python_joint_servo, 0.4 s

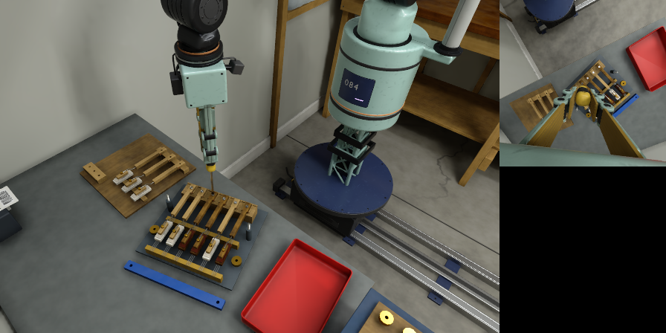R joints 3 41 100 0 39 -149, 817 -47 227, 0 0 -100, 56 83 0, 31. Torso joints 148. Base. Camera 1207 422 785, -53 -46 -72, -66 75 1
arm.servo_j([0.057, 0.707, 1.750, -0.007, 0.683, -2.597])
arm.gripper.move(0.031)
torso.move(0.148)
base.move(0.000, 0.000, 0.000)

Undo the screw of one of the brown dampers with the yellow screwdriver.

arm.servo_j([0.057, 0.707, 1.753, -0.006, 0.679, -2.924])
arm.gripper.move(0.022)
